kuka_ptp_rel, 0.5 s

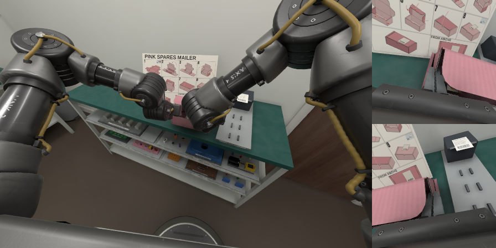R joints 123 -11 -128 114 -74 -26 47, 582 -64 99, 79 -15 -59, -20 -98 -2, 2. L joints 109 20 -113 119 -65 -47 -2, 613 113 96, 80 -13 -58, -14 -99 2, 2. Torso joints 586. Base. Head 6 46. Camera 130 8 484, 70 7 -71, 11 -99 0

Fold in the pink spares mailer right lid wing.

R: PTP_REL {A1 0.02, A2 0.07, A3 -0.03, A4 0.13, A5 0.01, A6 -0.07, A7 0.09}
R: GRIP(0.0)
L: PTP_REL {A1 0.00, A2 0.96, A3 0.09, A4 0.56, A5 0.57, A6 -0.13, A7 -0.99}
L: GRIP(16.7)
